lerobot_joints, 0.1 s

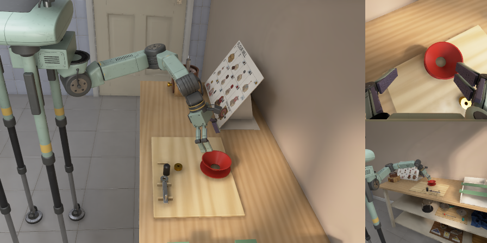R joints -22 101 81 101 102 78 -52, 769 -303 945, 45 -24 -86, -48 -87 -1, 120. Torso joints 615. Base. Camera 487 -1272 1710, 13 81 -57, 99 -10 8
{"j1.pos": -22.2, "j2.pos": 101.1, "j3.pos": 81.0, "j4.pos": 100.9, "j5.pos": 101.6, "j6.pos": 78.0, "j7.pos": -52.3, "grip.pos": 100, "t1.pos": 614.6, "forward.pos": 0.0, "left.pos": 0.0, "turn_left.pos": 0.0}

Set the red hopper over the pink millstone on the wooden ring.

{"j1.pos": -16.3, "j2.pos": 100.1, "j3.pos": 82.4, "j4.pos": 95.2, "j5.pos": 102.5, "j6.pos": 75.5, "j7.pos": -49.4, "grip.pos": 100, "t1.pos": 614.6, "forward.pos": 0.0, "left.pos": -0.2, "turn_left.pos": 0.0}
